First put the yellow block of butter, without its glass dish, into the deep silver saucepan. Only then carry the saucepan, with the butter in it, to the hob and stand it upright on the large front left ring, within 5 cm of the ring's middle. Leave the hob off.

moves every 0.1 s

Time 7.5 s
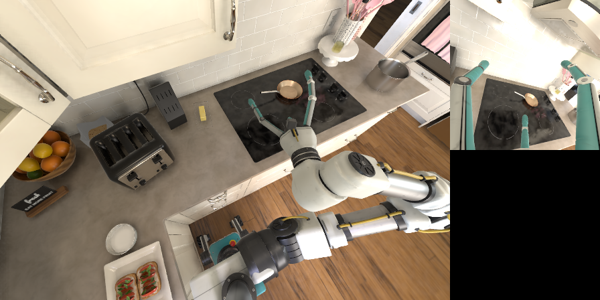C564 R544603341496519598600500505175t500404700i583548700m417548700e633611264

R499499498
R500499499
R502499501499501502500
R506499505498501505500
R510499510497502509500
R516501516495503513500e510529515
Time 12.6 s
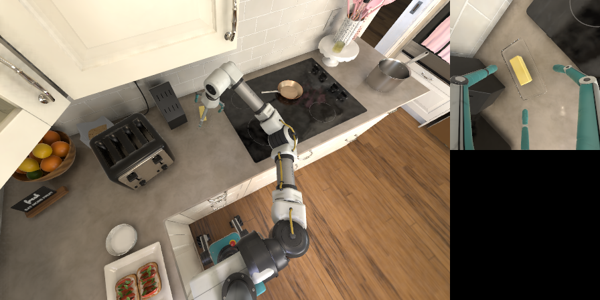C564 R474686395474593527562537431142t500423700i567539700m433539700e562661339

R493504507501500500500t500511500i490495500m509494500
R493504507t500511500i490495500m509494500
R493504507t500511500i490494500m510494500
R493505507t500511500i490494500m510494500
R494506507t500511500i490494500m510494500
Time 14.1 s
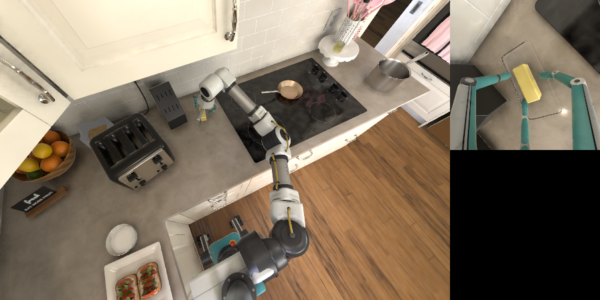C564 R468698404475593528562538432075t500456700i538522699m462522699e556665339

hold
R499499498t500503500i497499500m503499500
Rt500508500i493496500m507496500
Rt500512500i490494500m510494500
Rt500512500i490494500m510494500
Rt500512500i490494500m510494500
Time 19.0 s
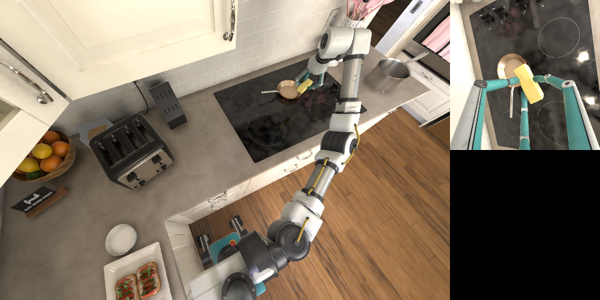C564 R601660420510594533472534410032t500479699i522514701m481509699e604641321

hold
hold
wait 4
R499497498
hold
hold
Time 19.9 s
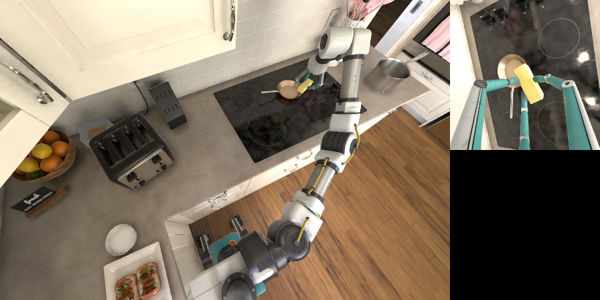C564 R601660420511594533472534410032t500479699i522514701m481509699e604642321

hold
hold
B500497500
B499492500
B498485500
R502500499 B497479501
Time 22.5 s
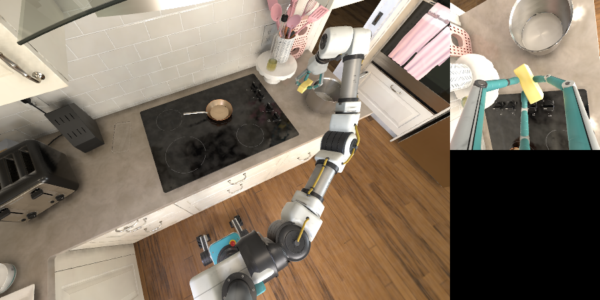C564 R601660420510594533472534410032t500479699i522514701m481509699e601642320

B494445502
B494449502
B495453501
B495458501
B496463501
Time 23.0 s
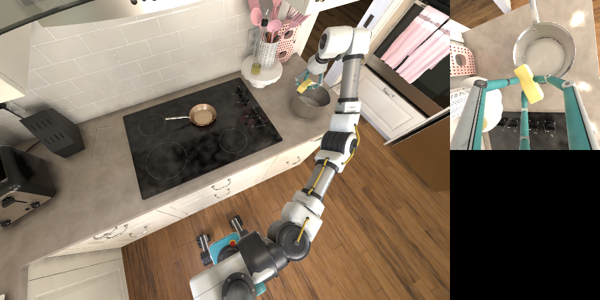C564 R600660419510594533472534410032t500479699i522514701m481509699e601641320

B496468501
B497474500
B497480500
B498487500
B499493500
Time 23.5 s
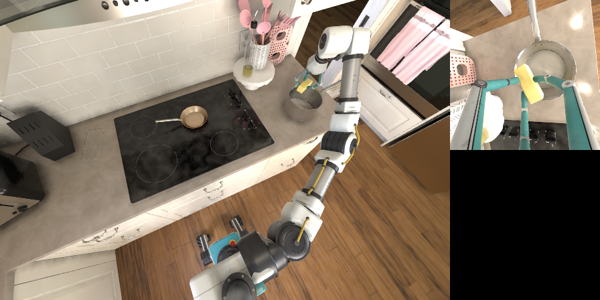C564 R600660419510594533472534410032t500479699i522514701m481509699e602641320

hold
hold
hold
hold
hold
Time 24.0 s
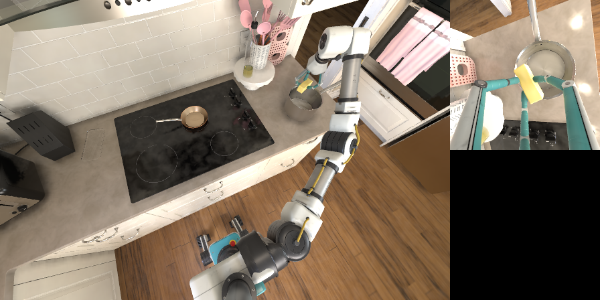C564 R601660420511594533472535410032t500479699i522514701m481509699e604641321

R505504498
R510509498500501500500
R517517498
R522524498500502500500
R523531498
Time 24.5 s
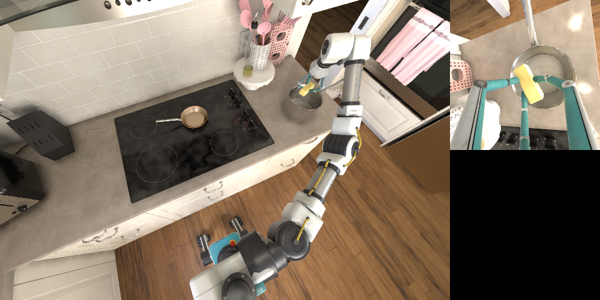C564 R607667420511594532471534411032t500479699i522514701m481509699e607644320

R520536497
R512538498
R505539498
R501540498
R500539498
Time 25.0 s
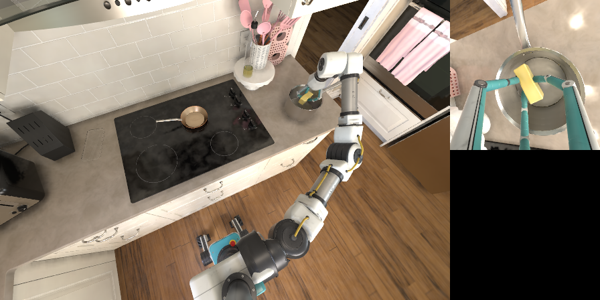C564 R611684419512594532471534411032t500479699i522514701m481509699e613651315

R500536498
R499530498
R499524498
R498519498500500501500
R499514498
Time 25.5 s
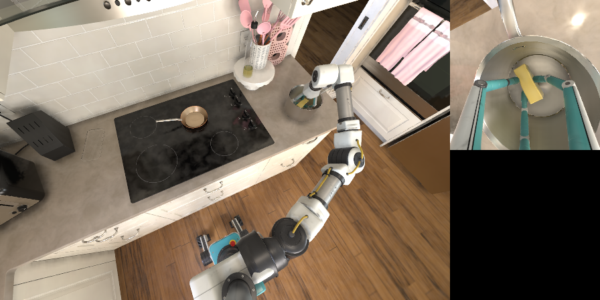C564 R611696419511594532470534411032t500479699i522514701m481509699e617656311

R500510498
R500505498t500497500i499498499m498503501
Rt500490501i505502499m492506501
Rt500486500i509504499m488508500
Rt500487500i509505500m489508500
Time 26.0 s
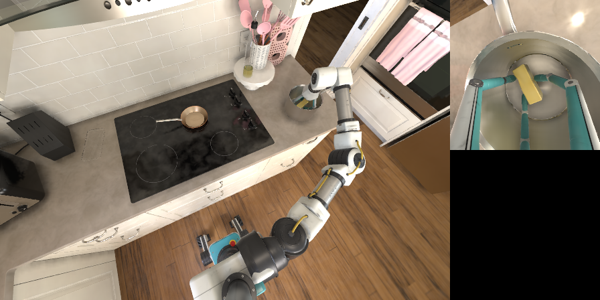C564 R611699419511594532470534411052t500468700i528516700m472516699e617657311

Ri505503500m494504500
Rt500498500
hold
R499497498
R499493498
R499486498t500503500i498499500m503499500
R499477499i495497499m505497499
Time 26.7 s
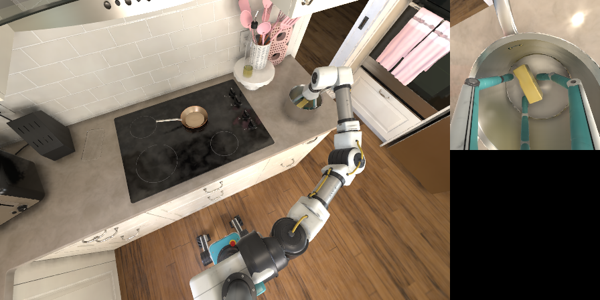C564 R611698419511594532470534411060t500464699i531518700m468518700e617656311

R499468499t500508499i489494498m510494498
R499459498t500502500i498499500m502498500
R499452497t500501500
R500449495500502500500m497502501
R502450491499504501500
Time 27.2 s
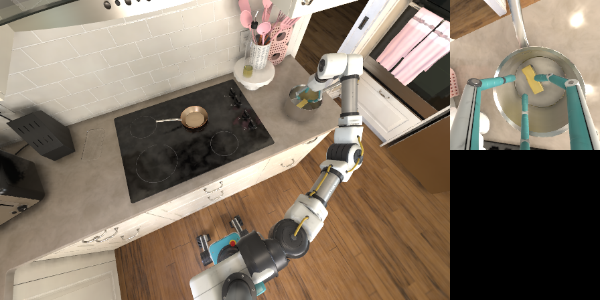C564 R611681419511594532470534411050t500469699i527516699m473515699e613651315

R505461481498509503500
R508474471498514505500
R510487464497518506500
R511493461497519507500
R510497463497518506500
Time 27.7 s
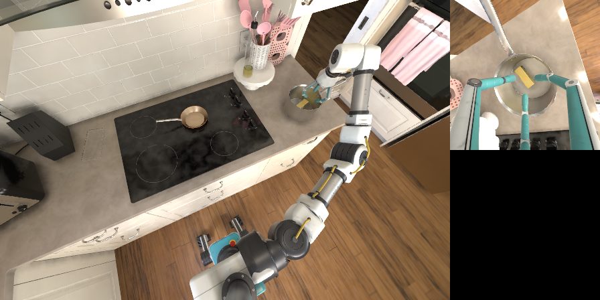C564 R614671410510595528454529416050t500469699i527516699m473516699e616648312

R509498467497516506500
R507498474498513505500
R505498482498509504500
hold
hold
